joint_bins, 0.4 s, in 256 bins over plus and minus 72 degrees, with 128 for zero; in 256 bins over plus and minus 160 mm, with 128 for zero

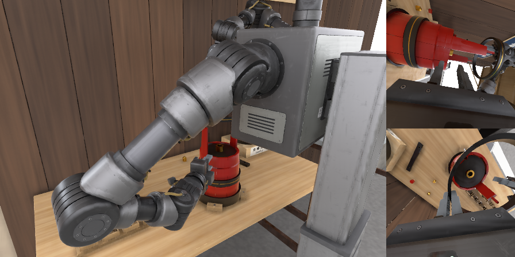R joints 118 14 -106 124 -67 17 150, 408 -93 377, -1 0 -100, -76 65 1, 6. L joints 25 54 -105 125 33 11 -67, 286 88 219, 41 -91 0, 0 0 100, 32. Torso joints 824. Base. Camera -227 657 631, 68 -65 -35, -69 -72 0

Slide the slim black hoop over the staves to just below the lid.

125 126 126 127 128 125 129 0 128 128 128 128 128 128 128 74 128 128 128 128
